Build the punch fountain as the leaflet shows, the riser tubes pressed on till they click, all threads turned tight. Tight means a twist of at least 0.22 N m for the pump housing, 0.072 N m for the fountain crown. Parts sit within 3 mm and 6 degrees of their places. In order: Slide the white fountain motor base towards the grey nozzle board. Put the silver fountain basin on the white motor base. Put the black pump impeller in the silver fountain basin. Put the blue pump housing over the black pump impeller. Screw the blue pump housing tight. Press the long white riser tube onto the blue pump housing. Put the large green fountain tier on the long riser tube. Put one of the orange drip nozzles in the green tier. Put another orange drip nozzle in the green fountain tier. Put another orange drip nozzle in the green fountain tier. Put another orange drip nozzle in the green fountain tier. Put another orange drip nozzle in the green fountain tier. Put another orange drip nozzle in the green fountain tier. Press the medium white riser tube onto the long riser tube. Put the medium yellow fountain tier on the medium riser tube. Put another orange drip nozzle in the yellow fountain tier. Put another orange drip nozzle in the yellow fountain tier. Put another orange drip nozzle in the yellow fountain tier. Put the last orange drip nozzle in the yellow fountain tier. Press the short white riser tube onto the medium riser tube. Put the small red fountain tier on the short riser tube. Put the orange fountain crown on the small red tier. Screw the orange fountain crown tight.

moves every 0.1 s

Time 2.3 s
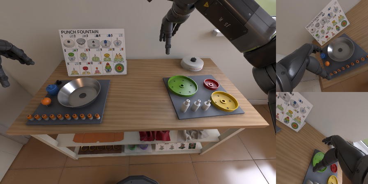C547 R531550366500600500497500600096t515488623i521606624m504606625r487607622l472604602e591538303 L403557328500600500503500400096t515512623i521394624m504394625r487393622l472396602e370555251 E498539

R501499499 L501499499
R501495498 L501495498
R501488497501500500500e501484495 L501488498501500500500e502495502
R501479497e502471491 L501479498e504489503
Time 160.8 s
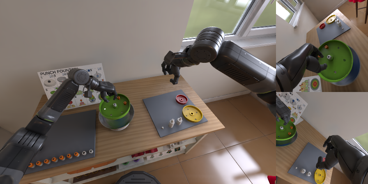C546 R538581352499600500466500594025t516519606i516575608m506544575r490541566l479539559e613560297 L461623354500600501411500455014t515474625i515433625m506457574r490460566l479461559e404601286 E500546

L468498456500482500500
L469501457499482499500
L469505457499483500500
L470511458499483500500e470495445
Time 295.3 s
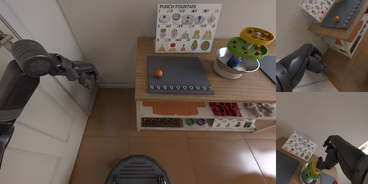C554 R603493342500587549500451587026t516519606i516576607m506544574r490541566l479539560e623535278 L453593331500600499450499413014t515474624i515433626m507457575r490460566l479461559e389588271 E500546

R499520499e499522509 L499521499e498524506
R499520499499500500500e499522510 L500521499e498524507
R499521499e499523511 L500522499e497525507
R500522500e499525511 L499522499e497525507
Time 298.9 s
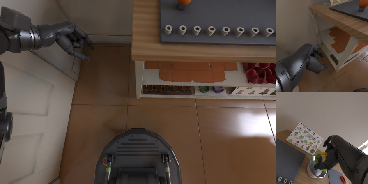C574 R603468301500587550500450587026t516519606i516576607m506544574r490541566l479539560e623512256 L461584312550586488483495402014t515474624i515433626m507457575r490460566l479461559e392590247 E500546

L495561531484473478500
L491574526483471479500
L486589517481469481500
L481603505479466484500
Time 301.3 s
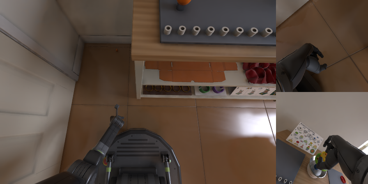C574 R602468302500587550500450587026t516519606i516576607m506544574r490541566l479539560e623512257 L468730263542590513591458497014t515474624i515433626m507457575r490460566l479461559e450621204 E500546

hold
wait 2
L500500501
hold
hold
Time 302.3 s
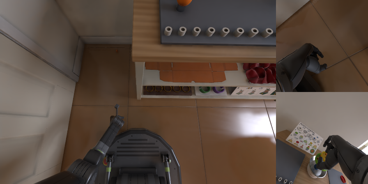C574 R602468302500586550500450586026t516519606i516576607m506544574r490541566l479539560e623513257 L467730264542590513591458497014t515474624i515433626m507457575r490460566l479461559e450621204 E500546

L499500500 B521528486
B528537482
B533543479
B537549475
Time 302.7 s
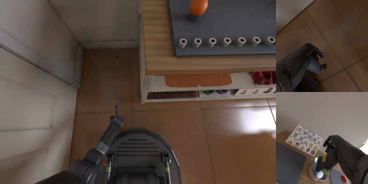C574 R602468302500587550500450587026t516519606i516576607m506544574r490541566l479539560e624512256 L467730264542590513591458497014t515474624i515433626m507457575r490460566l479461559e452621202 E500546

B539552474
B541553473
B540552474
B539550474
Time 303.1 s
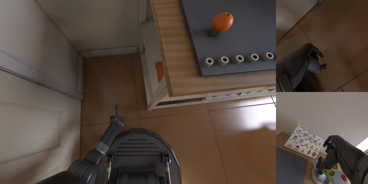C574 R603468302500587550500450587026t516519606i516576607m506544574r490541566l479539560e625512256 L467730263542590513591458497014t515474624i515433626m507457575r490460566l479461559e452621201 E500546

B536547476
B531541479
B526535483
B520526487
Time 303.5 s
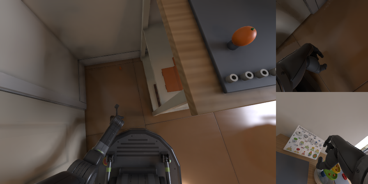C574 R603468302500587550500450587026t516519606i516576607m506544574r490541566l479539560e625512255 L468730263542590513591458497014t515474624i515433626m507457575r490460566l479461559e452621202 E500546

B512517492
B506508496
B507505498
B516510496
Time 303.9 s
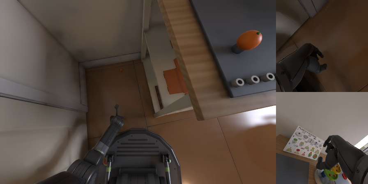C574 R603468301500586551500449586026t516519606i516576607m506544574r490541566l479539560e623513257 L467730264542590514591458497014t515474624i515433626m507457575r490460566l479461559e450621204 E500546

B529519493
B540527491
B546531489
B549533488
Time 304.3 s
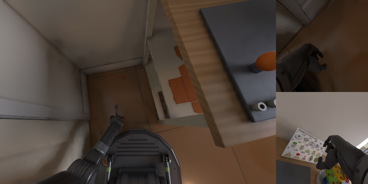C574 R602468302500587550500450587026t516519606i516576607m506544574r490541566l479539560e624512255 L468730263542590513591458497014t515474624i515433626m507457575r490460566l479461559e451621201 E500546

B549532488
B544529490
B535523492
B523515495
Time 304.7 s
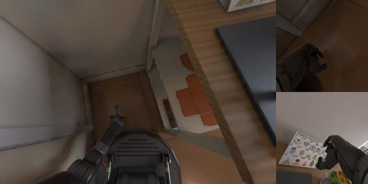C574 R603468301500587550500450587026t516519606i516576607m506544574r490541566l479539560e624512254 L468730263542590513591458497014t515474624i515433626m507457575r490460566l479461559e451620202 E500546

B510507497
hold
hold
hold
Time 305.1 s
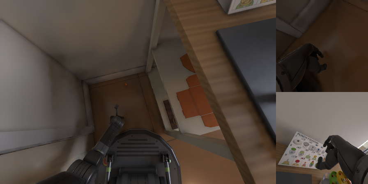C574 R603468301500586550500450586026t516519606i516576607m506544574r490541566l479539560e623512257 L467730264542590513591458497014t515474624i515433626m507457575r490460566l479461559e450621204 E500546

hold
hold
hold
hold
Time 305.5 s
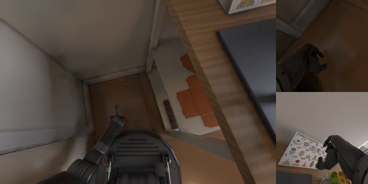C574 R603468302500587550500450587026t516519606i516576607m506544574r490541566l479539560e623512257 L468730263542590513591458497014t515474624i515433626m507457575r490460566l479461559e450621204 E500546

hold
hold
B503501500
B513504498
B527509496
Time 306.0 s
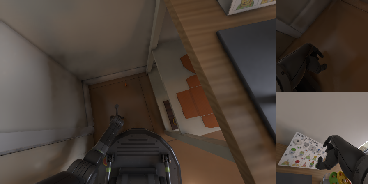C574 R603468302500586550500450586026t516519606i516576607m506544574r490541566l479539560e622513258 L467730264542590514591458497014t515474624i515433626m507457575r490460566l479461559e449621205 E500546

B541513495
B550516494
B554517493
B553517493
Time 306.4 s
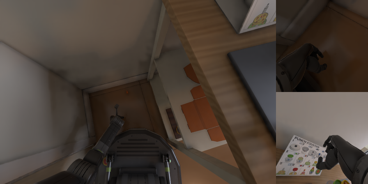C574 R602468302500587550500450587026t516519606i516576607m506544574r490541566l479539560e623513257 L468730263542590513591458497014t515474624i515433626m507457575r490460566l479461559e450621204 E500546

B546515494
B536512495
B521507497
B510503499
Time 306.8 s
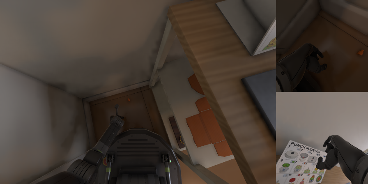C574 R603468301500587550500450587026t516519606i516576607m506544574r490541566l479539560e623512255 L468729262542590513591458497014t515474624i515433626m507457575r490460566l479461559e450620203 E500546

B513504498
B527508495
B541512493
B548514493
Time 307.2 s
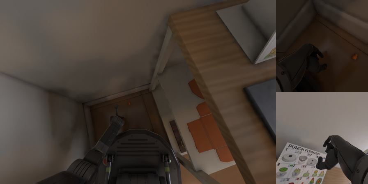C574 R602468302500586550500450586026t516519606i516576607m506544574r490541566l479539560e622513258 L467730264542590513591458497014t515474624i515433626m507457575r490460566l479461559e450621205 E500546

B547513493
B538511493
B524507496
hold
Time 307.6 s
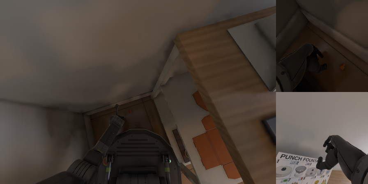C574 R603468301500587550500450587026t516519606i516576607m506544574r490541566l479539560e623512255 L468729262542590513591458497014t515474624i515433626m507457575r490460566l479461559e450620203 E500546

hold
hold
hold
hold
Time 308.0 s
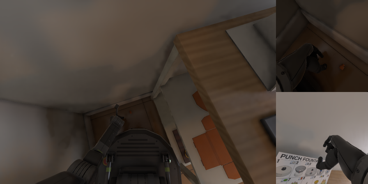C574 R603468302500586550500450586026t516519606i516576607m506544574r490541566l479539560e623513257 L467730264542590513591458497014t515474624i515433626m507457575r490460566l479461559e450621204 E500546

hold
hold
hold
hold
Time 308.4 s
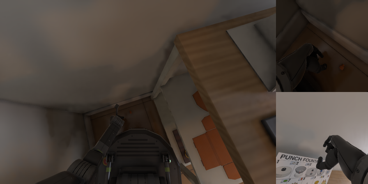C574 R602468302500587550500450587026t516519606i516576607m506544574r490541566l479539560e623512257 L467730263542590513591458497014t515474624i515433626m507457575r490460566l479461559e450621204 E500546

hold
Lt502499500i499498500
Lt522492499i500485501m499499512r500501504l500500501
Lt544471488i501457494m497479541r499496527l500502509
Lt549452472i505438480m496429547r495460553l494485536
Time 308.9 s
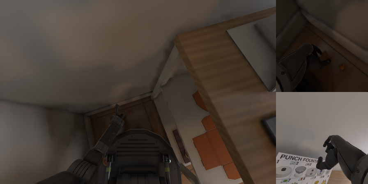C574 R603468302500587550500450587026t516519606i516576607m506544574r490541566l479539560e623512257 L467730263542590513591458497017t548458620i515403624m505449604r490461583l479463566e450621204 E500546

Lt528441459i507445474m497397516r493407535l484444541
Lt499448459i509467478m501417490r493401503l479421517
Li507487489r497435478l485436493
Lt488486490i505494494m502489491l496471486
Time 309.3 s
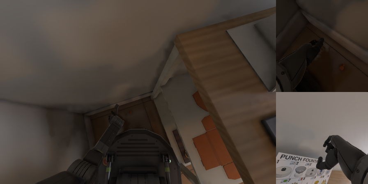C574 R603468302500587550500450587026t516519606i516576607m506544574r490541566l479539560e623513256 L467730263542590513591458497028t560399575i525359599m504353608r482358601l459385593e450621204 E500546

Lt494495497m500493493r500495493l501491493
L501499501t497498500r500497496l501494494
L503498502501499498500t498499501
L507497505502497496500t499500500m500499499
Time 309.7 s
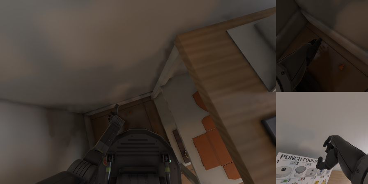C574 R603468302500587550500450587026t516519606i516576607m506544574r490541566l479539560e623513256 L468729264543589514590457498030t555396575i527356597m504347602r483358601l460378586e450621204 E500546

L512496508502496494500t499500500
L517495512503494492500e499501506
L520494514504493491500e497501507
L522493515505492489500e501500506
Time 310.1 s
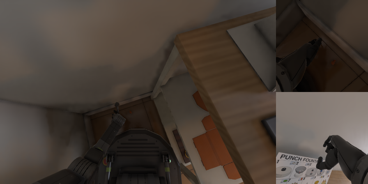C574 R603468302500587550500450587026t516519606i516576607m506544574r490541566l479539560e623512256 L476727269551583523585447503030t555396574i527356597m504347602r483358601l460377585e450621206 E500546

L526492517505491487500e503500507
L527492517505490486500e501500509
L527493518506490486500e499501510
L526493518506490486500e500501511
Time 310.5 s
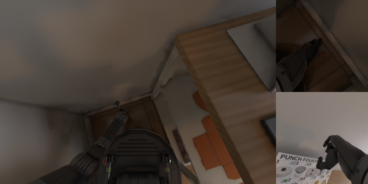C574 R603468302500587550500450587026t516519606i516576607m506544574r490541566l479539560e623512256 L488724278562569537571431510030t555396574i527356597m504347602r483358601l460377585e451621209 E500546

L525493516505490486500e500500511
L524493515505490486500e502500512
L522495514505491487500e504500511
L519496511505492489500e505500511
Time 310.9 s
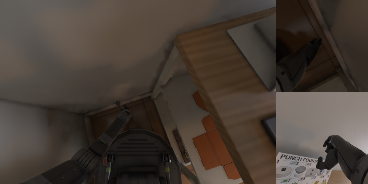C574 R603468302500587550500450587026t516519606i516576607m506544574r490541566l479539560e623512256 L498721284568553551555418513030t555396574i527356597m504347602r483358601l460377585e452621214 E500546

L517496510504493491500e504499511
L513497508503495492500e503499511
L509498505502497494500e502500508
L505500502501498497500e501500507
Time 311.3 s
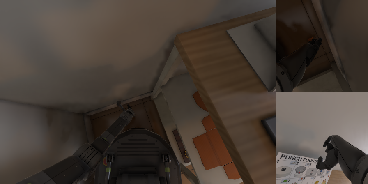C574 R602468302500587550500450587026t516519606i516576607m506544574r490541566l479539560e623512256 L503720287569544557545412513030t555396574i527356597m504347602r483358601l460377585e453621217 E500546

L502505501e503499511
L500509501e506498514
L500510499500500500500e507498515
L500507500
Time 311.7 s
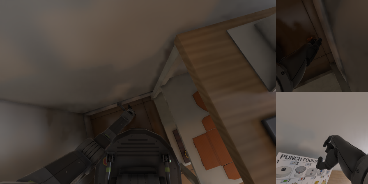C574 R602468302500587550500450587026t516519606i516576607m506544574r490541566l479539560e623512256 L503724287569544558545412513030t555396574i527356597m504347602r483358601l460377585e455620222 E500546

L500505499
L500502500
L499501499
hold
hold
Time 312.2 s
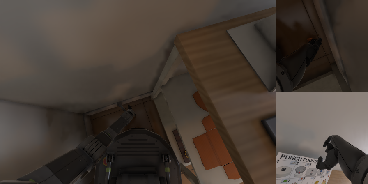C574 R602468302500587550500450587026t516519606i516576607m506544574r490541566l479539560e623512256 L503726287569544558545412513030t555396574i527356597m504347602r483358601l460377585e457620225 E500546

hold
L503499498500503502500
L506501496500507504500e500499507
L509501494500510505500e500498510
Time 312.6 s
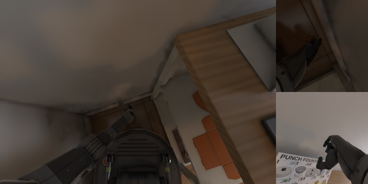C574 R602468302500587550500450587026t516519606i516576607m506544574r490541566l479539560e623512256 L505726286571546554549413510030t555396574i527356597m504347602r483358601l460377585e457620225 E500546

L508502493499510505500e501498511
L509502492499509505500e504498509
L507502493499508505500e504498508
L503501495499506504500e502499506
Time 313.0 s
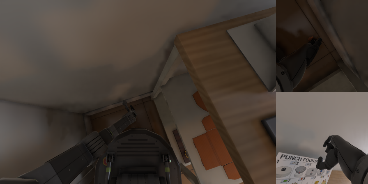C574 R602468302500587550500450587026t516519606i516576607m506544574r490541566l479539560e623512256 L508728283573552544556417505030t555396574i527356597m504347602r483358601l460377585e458619229 E500546

L499500498e499499504
L497500498499501501500e498500503
L497500498499500502500e498500503
L497499499499500502500
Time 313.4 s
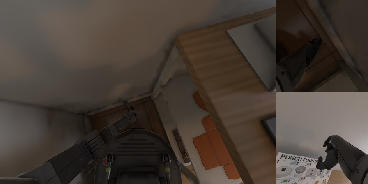C574 R602468302500587550500450587026t516519606i516576607m506544574r490541566l479539560e623512256 L507728282572555542559419505030t555396574i527356597m504347602r483358601l460377585e457619230 E500546

L497500499499501502500
L497500498499501502500
L497500498499501502500
L496501497499500502500
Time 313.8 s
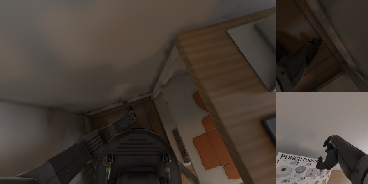C574 R602468302500587550500450587026t516519606i516576607m506544574r490541566l479539560e623512256 L506729282571558540561421506030t555396574i527356597m504347602r483358601l460377585e456619230 E500546

L496500498499500502500
L496500497498501503500
L495501498498501503500
L495501498499501503500e499499505
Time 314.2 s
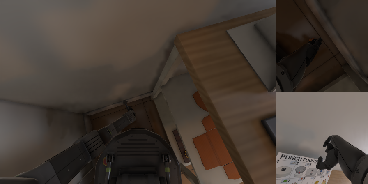C574 R602468302500587550500450587026t516519606i516576607m506544574r490541566l479539560e623512256 L504730281569562538564424507030t555396574i527356597m504347602r483358601l460377585e455619230 E500546

L495501498499501503500
L495500498499501503500
L495500498498500502500
L495501497498500502500
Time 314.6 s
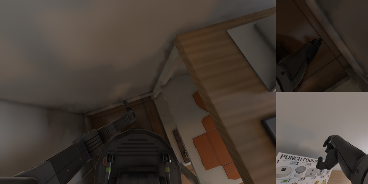C574 R602468302500587550500450587026t516519606i516576607m506544574r490541566l479539560e623512256 L502731280567565536567427508030t555396574i527356597m504347602r483358601l460377585e454619231 E500546

L495501498499501502500
L496500497499501503500
L495500498
L495500497499500502500
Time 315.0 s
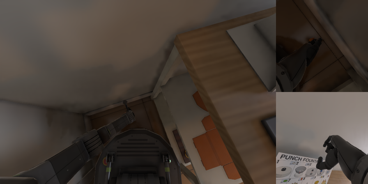C574 R602468302500587550500450587026t516519606i516576607m506544574r490541566l479539560e623512256 L500732279565568535570429509030t555396574i527356597m504347602r483358601l460377585e454619231 E500546

L494501497499500502500
L496501498499501502500
L496500498499501502500
L497499499
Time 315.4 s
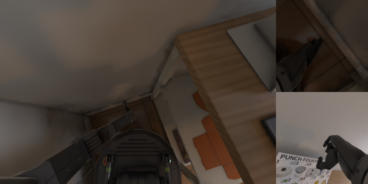C574 R602468302500587550500450587026t516519606i516576607m506544574r490541566l479539560e623512256 L498732278563570533572431509030t555396574i527356597m504347602r483358601l460377585e454619231 E500546

L496500498499500501500
L497500499499500501500
L497500499
L499499499500500501500
